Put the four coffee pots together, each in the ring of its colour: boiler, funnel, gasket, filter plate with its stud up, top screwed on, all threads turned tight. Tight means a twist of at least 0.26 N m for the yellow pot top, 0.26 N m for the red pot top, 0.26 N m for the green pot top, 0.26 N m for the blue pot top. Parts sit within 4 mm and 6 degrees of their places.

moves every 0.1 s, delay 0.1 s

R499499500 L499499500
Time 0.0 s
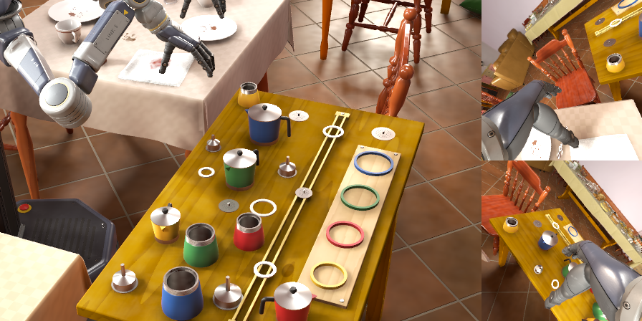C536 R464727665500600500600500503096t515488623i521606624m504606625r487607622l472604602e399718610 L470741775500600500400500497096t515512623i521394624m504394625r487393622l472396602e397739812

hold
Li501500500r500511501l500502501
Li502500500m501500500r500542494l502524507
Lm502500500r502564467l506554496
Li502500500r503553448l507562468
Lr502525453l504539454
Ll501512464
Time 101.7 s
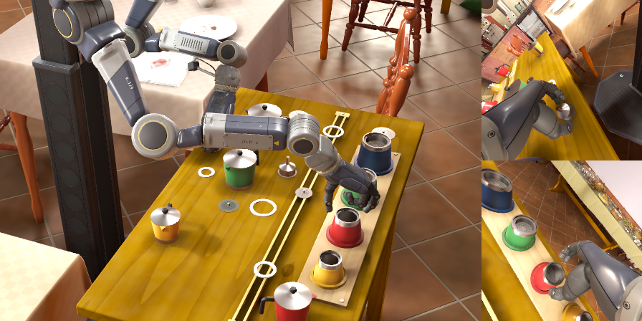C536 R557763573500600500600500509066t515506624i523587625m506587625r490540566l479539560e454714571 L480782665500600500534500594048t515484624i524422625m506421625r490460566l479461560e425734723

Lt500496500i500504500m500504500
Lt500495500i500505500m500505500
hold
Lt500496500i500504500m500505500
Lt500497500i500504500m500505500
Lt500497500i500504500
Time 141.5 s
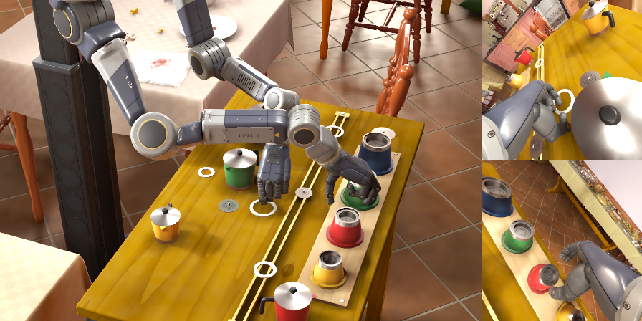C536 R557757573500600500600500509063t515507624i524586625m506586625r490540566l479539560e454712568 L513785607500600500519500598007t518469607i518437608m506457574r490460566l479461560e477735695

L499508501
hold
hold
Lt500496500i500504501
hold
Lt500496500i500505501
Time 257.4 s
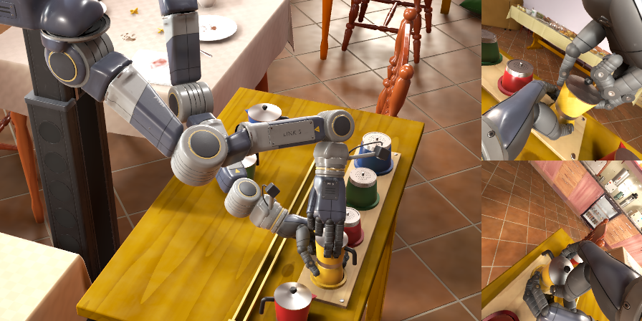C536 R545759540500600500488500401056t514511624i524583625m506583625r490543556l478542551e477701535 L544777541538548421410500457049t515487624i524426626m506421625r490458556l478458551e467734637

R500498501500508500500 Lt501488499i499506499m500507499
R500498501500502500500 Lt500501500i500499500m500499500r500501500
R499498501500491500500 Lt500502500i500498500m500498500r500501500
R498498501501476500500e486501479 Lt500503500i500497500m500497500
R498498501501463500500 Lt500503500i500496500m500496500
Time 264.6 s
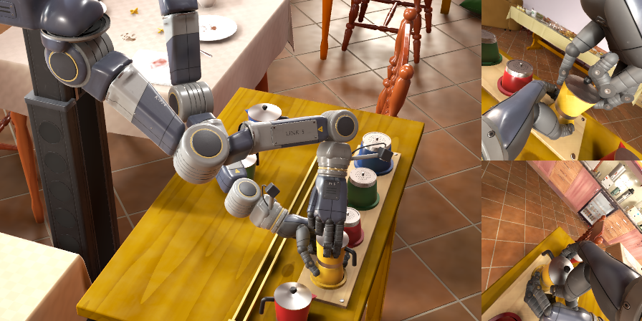C536 R545759541500600500485500401056t514511624i524583625m506583625r490543556l478542551e478701537 L545777541538548421410500457053t517488625i524423626m507418625r490457555l478458551e467733637

R498498501501463500500 Lt499508499i500492500m500492500r500501502l500501501
R498498501501457500500e473500465 Lt499509500i500490500m500489500r500504504l501503503
R498498501500456500500 Lt499495500i499505500m500505500r500503510l501503509
R498498501500456499500e469496469 Lt499494500i499504499m500505500
R499498501500457499500 Lt499495500i500503500m500505500
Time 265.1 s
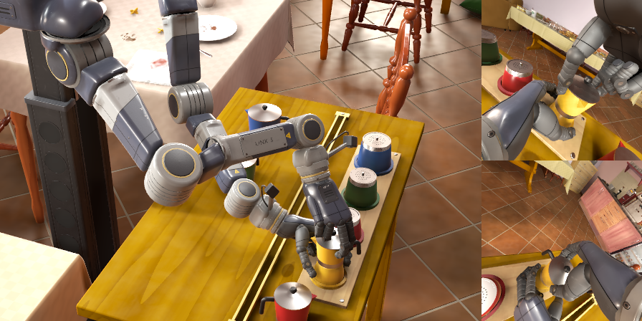C536 R545759540500600500554500416056t515511624i524583625m506583625r490543556l478542551e466702522 L544777541538548421410500457062t516493625i524418626m507413625r490460562l479461556e467734637

R499498501500457500500e471491474 Lt500495500i500505500m500505500
R499498501500459500500 Li500505500
R499498500500474499500 Lt500501500m500505500
Lt500493499i500504499
Lt501475496i499511498m499510498r500500498l500500498
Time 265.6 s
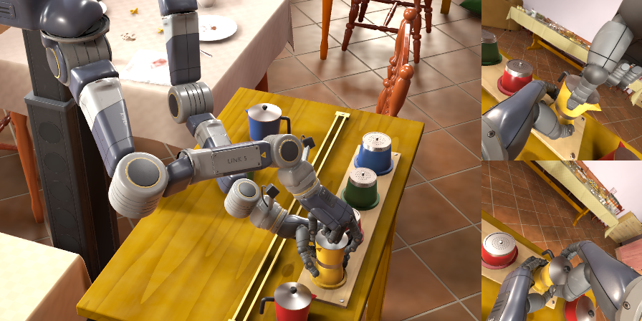C536 R544759540500600500593500464056t515511624i524582625m506583625r490543556l478542551e452698510 L544777541538548421410500457054t516490625i524423626m507418626r490460566l479461560e467734637

Lt503459489i498518496m499517495r500500497l501500497
R500498501500503500500 Lt503456487i498521495m499521494
R500498501500519500500e512503508 L499499503t503456485i498524494m499523493r500500497l501499497
R500498501500535500500 Lr500500497
R500498502500543500500e530508525 Ll500500498
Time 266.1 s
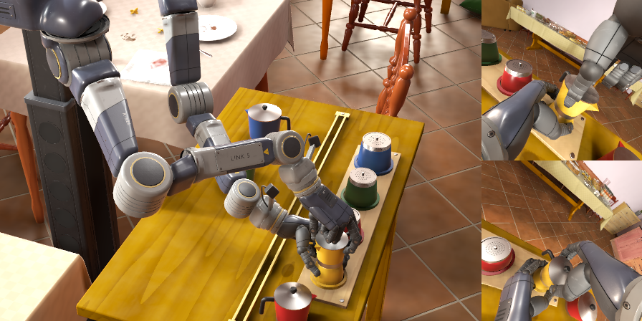C536 R544759540500600501585501448056t515511624i524582625m506583625r490543556l478542551e453699511 L544777540538548421410500457049t515485624i524424625m506419625r490460562l479460556e467734637

R500498502499543500500 Lm499524493r500500497l500500498
R500498501499532500500
R499498501499521500500 Lr500499497l500499498
R499498501499516500500
R499498501500515500500
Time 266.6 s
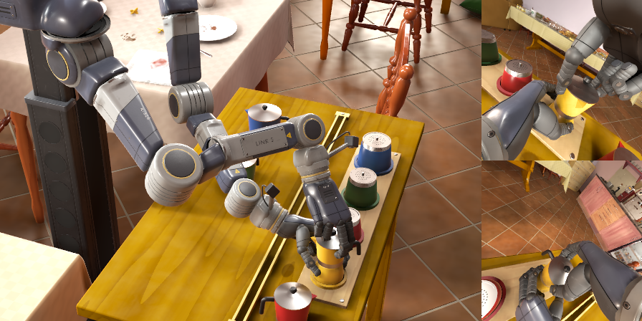C536 R545759541500600500541500409056t515511624i524582626m506583625r490543556l478542551e466702523 L544777541538548421410500457049t516485624i524424625m506419625r490459558l479460553e467734637

R499499501500515500500e512497511 Lr499499499l500499498
R500499501499516500500
R500498501499526500500
R500498501500535500500 Lr500499499
R499498502500525500500
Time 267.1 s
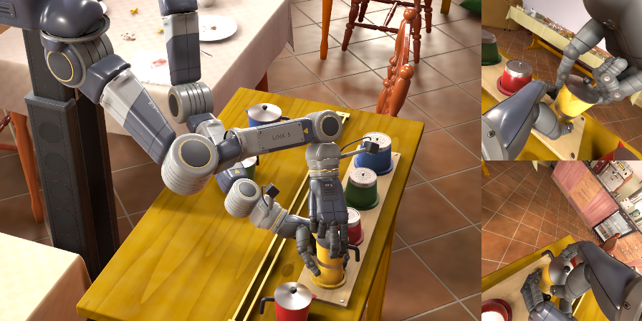C536 R545759540500600501503501400056t514511624i524582625m506583625r490543556l478542551e473702531 L544777541538548421410500457049t516485624i524424625m506419625r490458557l478459551e467734637

R499498502t506545487
hold
R499498501500500500500
L499499503
hold
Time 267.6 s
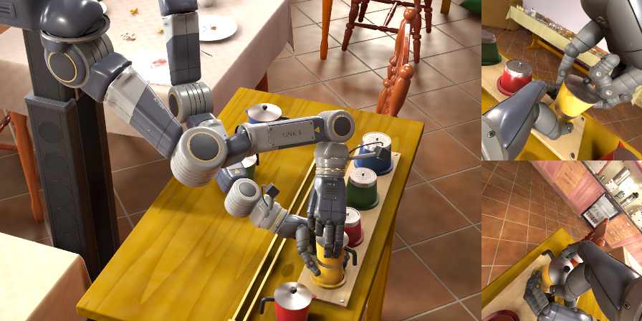C536 R545759540500600501488500401056t515511624i524583625m506583625r490543556l478542551e477702536 L544777541538548421410500457049t516485624i524424625m506419625r490458556l478459551e467734637

L499499502
hold
L499499502
hold
L499499501
hold
Lt502457486
hold
Lt501459487i497523494m500522493
R499498501500503500500 Lt500479496i499511498m500511497
R500498501500507500500 Lt501500500i501500500m499500500
R500497501500504500500 Lt501502500i501498500m499499500
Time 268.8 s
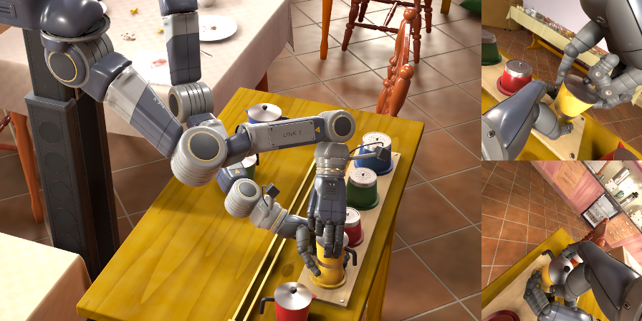C536 R545759540500600501486501401056t515511624i524583625m506583625r490543556l478542551e477702537 L544777540538548421410500457049t515485624i524424625m507419625r490458556l478459551e467733636

R499497501500496500500 Lt500503500i500498500m500498500
R499498501500482500500 Lt500503500i500497500m500497500
R499498501500468499500 Lt499509500i499492500m500492500r500501502l500501501
R498498501500459499500e474503467 Lt499509500i499489500m500490500r500501504l500501503
R498498501500456500500t502545487 Lt499499500i499497500m500499500r500502509l501502506
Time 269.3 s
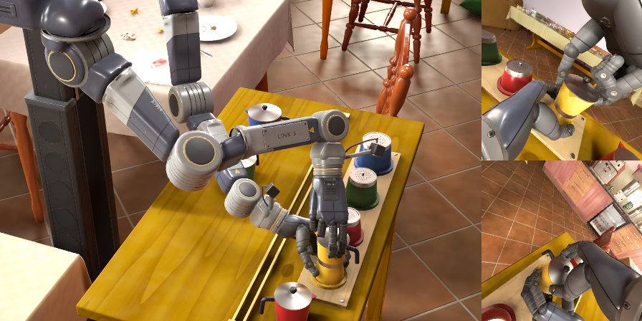C536 R545759540500600500508500400056t516511624i524583625m506583625r490543556l478542551e473703532 L544777541538548421410500457060t516491624i524418625m506414625r490458556l478459551e467734636

R498499501500456500500e470497468 Lt500494500i500504500m500505500r500501508l501501508
R498499501500457500500 Li500505500m500505500
R498498501500457500500e469493472 Lt500494500i500505500m500505500l500500503
R499498501501456499500 Li500505500m500505500
R499497501501468499500 Lt500496500i500505500m500505500
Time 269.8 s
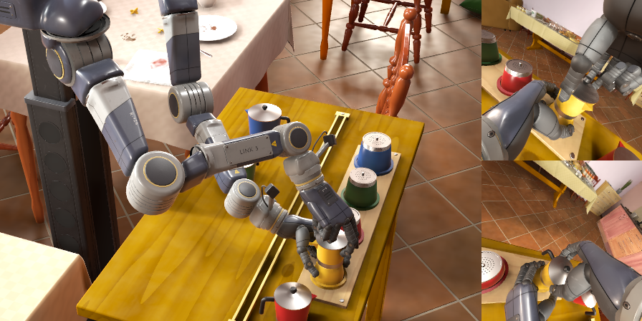C536 R544759541499600500579500438056t515511624i524583625m506583625r490543556l478542551e457701515 L544777540538548421410500457059t515489624i524417625m506414626r490460566l479461560e467733636

R499497501500486499500 Lt500501500i500505500m500505500
L500499502i500505500m500500499
R500498501500500500500 Lt499500500i500501500m500501500
Re502496499 Lt500481498i499507499m500508499r500500499l500500499
Lt502464492i499515497m500517496r500500497l501500497
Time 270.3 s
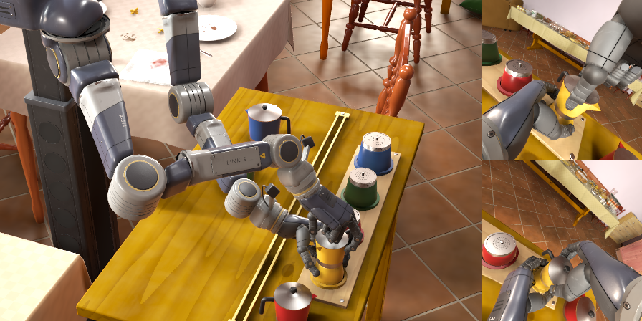C536 R544759541500600500593500464056t515511624i524583625m506583625r490543556l478542551e451700511 L545777541538548421410500456054t516489624i524423626m506417625r490460566l479461560e467734636

Lt503455486i498521495m499522494
Lr500500497
Lt503456485i497523494m499524493r500500497l501500498
Ll500500498
L499500503i498523494r500500497l500500498
Lr500500497l500500498
